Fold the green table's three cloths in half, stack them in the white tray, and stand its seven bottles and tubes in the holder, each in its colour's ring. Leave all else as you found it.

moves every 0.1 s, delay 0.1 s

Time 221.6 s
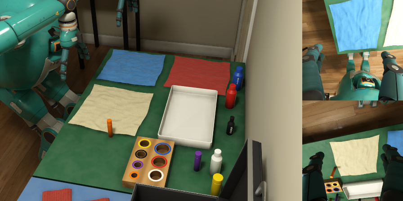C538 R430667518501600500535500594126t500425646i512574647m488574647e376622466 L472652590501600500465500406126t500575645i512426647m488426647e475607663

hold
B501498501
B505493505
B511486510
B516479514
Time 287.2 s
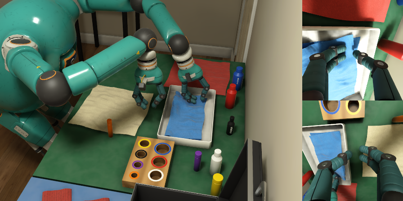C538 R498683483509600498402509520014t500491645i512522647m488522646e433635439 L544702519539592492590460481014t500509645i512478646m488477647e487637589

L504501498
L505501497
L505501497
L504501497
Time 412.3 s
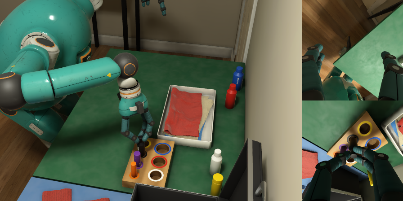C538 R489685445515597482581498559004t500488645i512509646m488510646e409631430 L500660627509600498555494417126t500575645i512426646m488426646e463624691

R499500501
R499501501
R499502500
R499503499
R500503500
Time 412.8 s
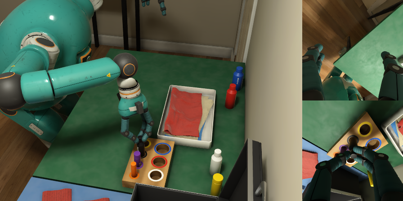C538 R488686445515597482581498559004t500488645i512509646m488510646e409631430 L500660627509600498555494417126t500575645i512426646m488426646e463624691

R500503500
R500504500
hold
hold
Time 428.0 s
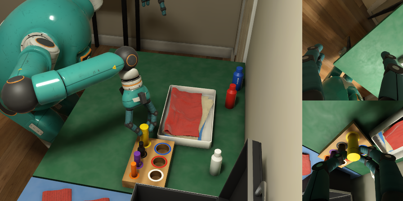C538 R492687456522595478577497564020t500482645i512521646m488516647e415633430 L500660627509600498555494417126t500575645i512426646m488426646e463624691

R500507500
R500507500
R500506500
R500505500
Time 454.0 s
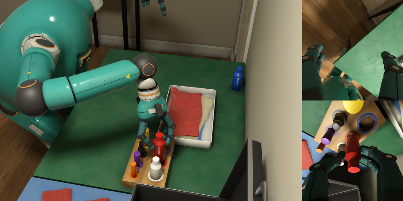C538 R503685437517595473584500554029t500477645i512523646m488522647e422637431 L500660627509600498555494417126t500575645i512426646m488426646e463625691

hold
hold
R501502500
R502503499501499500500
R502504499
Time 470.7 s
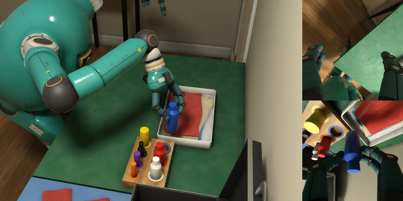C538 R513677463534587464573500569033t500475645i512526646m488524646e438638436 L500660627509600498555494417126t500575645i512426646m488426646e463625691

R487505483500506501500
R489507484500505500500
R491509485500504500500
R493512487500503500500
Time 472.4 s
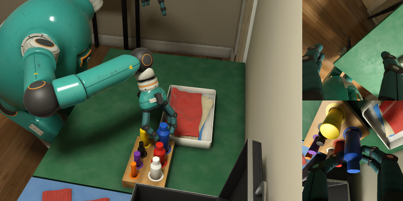C538 R506686451528589464580499560033t500475645i512526646m488524647e427638432 L500660627509600498555494417126t500575645i512426646m488426646e463625691

R500500501
R500501501
hold
R500502500
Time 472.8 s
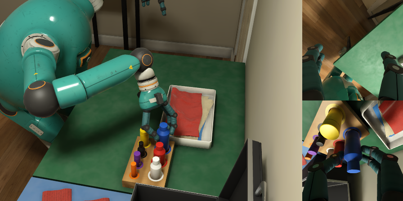C538 R506687451528589464580499560033t500475645i512526646m488524647e427638432 L500660627509600498555494417126t500575645i512426646m488426646e463625691

R500503500
R500504500
R500505500
R500505500
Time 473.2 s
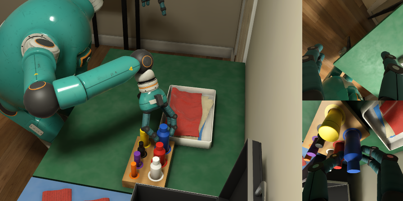C538 R506688451528589464580499560033t500475645i512526646m488524647e427639431 L500660627509600498555494417126t500575645i512426646m488426646e463625691

hold
hold
hold
R500503500
R500506500
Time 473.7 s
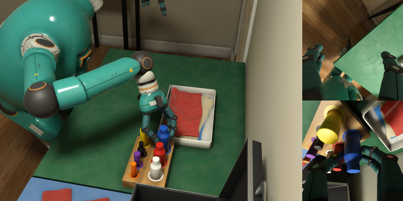C538 R506689451528589464580499560033t500475645i512526646m488524647e427639431 L500660627509600498555494417126t500575645i512426646m488426646e463625691

R500507500
R500506500
R500505500
R500504501
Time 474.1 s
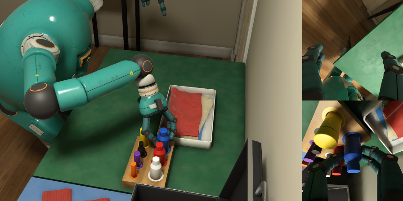C538 R506692451528589464580499560033t500475645i512526646m488524647e427640431 L500660627509600498555494417126t500575645i512426646m488426646e463625691

hold
R500502500
hold
hold
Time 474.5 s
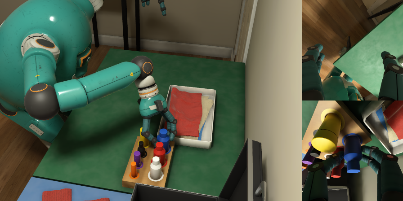C538 R506693451528589464580499560033t500475645i512525646m488524647e427640431 L500660627509600498555494417126t500575645i512426646m488426646e463625691

hold
Rt500504499i500497499m500497499
Rt500499500i500499500m500499500
Rt500498500i500502500m500502500
Rt500497500i500503500m500503500
Rt500497500i500504500m500504500
Rt500495500i500506500m500508500
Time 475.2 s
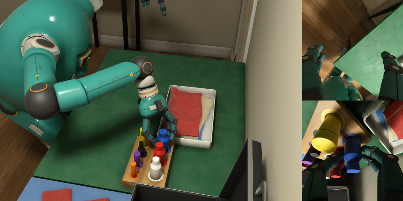C538 R506693451528589464580499560037t500472645i512527646m488525647e427640431 L500660627509600498555494417126t500575645i512426646m488426646e463625691

Ri500504500m500506500
hold
Rt500498500
hold
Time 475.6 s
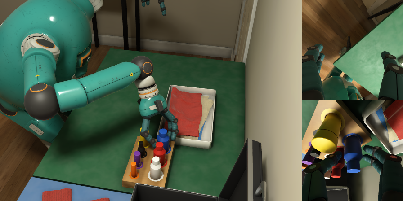C538 R506693451528589464580499560048t500467645i512532646m488532647e427640431 L500660627509600498555494417126t500575645i512426646m488426646e463625691

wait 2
R500493500
R500486500
R500481500
R500479500
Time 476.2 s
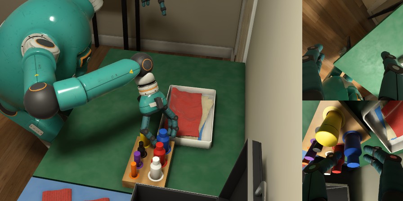C538 R506689451528589464580499560048t500467645i512532646m488532647e427640431 L500660627509600498555494417126t500575645i512426646m488426646e463625691

R500479501e499491501
R500479500
R500480500
R500484500
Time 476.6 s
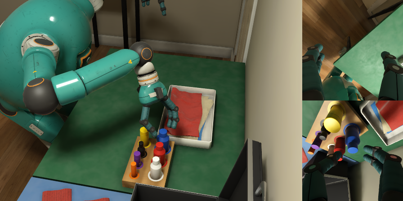C538 R506680451528589464580499560048t500467645i512532646m488532647e427637432 L500660627509600498555494417126t500575645i512426646m488426646e463625691

R500491501
hold
R500500500
hold
R499499500t500496500i500504500m500504500
R495495503501500501500t500487500i500513500m500513500
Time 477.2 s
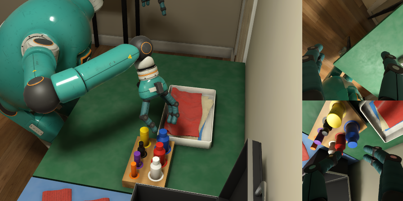C538 R506677451528589464580499560048t500467645i512532646m488532647e427636432 L500660627509600498555494417126t500575645i512426646m488426646e463625691

R490489507t500479500i500521500m500521500
R486485509502500501500t500473500i500525500m500526500
R484484510502500502500t500472500i500524501m500526500
R482484511503500503500t500480501i500523500m500523500
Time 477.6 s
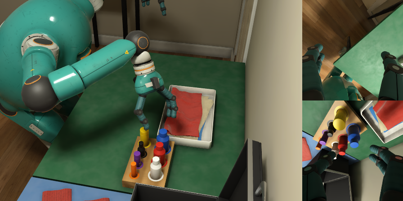C538 R503673453527590465580499560085t500448646i512550647m488550647e426634432 L500660627509600498555494417126t500575645i512426646m488426646e463625691

R481485513503500503500t500487500m500514499
R479485513503500502500t500494500i500509499m500508499
R478486514503500502500t500496499
R478487514503500503500
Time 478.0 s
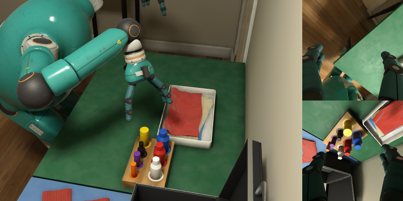C538 R494666459524592469580499560126t500427646i512573647m488572647e423632432 L500660627509600498555494417126t500575645i512426646m488426646e463625691

R477489515504500504500
R477491515505500504500
R477491515505500504500
R477492515505500504500
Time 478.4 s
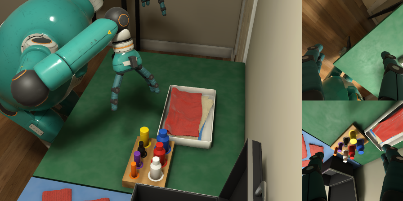C538 R485661465520594474580499560126t500424645i512574647m488574647e420630432 L500660627509600498555494417126t500575645i512426646m488426646e463625691

R477494515505500505500
R478495514505500504500
R480496513505500504500
R482497512504500503500
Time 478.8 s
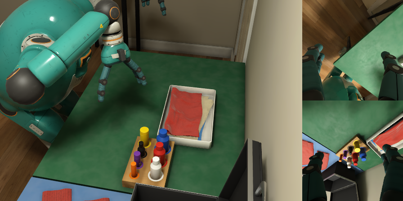C538 R474658472515597481580500560126t500424645i512574647m488574647e417628432 L500660627509600498555494417126t500575645i512426646m488426646e463625691

R485499510504500503500
R491499506
hold
R500500500
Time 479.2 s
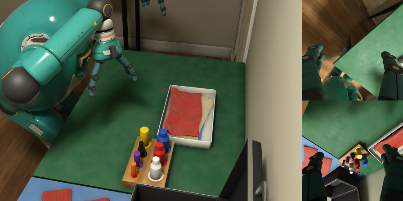C538 R468657476511598486580500560126t500424645i512574647m488574647e415627432 L500660627509600498555494417126t500575645i512426646m488426646e463625691

hold
hold
hold
hold
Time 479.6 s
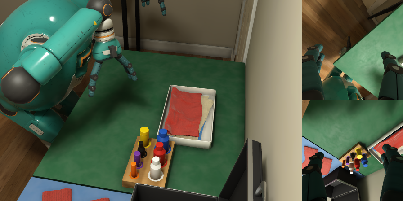C538 R468657476511598486580500560126t500424645i512574647m488574647e415627432 L500660627509600498555494417126t500575645i512426646m488426646e463625691

hold
hold
hold
hold
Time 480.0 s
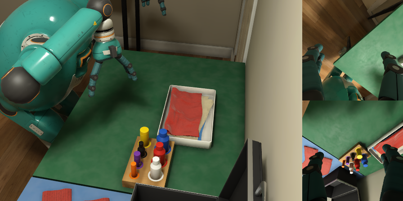C538 R468657476511598486580500560126t500424645i512574647m488574647e415627432 L500660627509600498555494417126t500575645i512426646m488426646e463625691

done
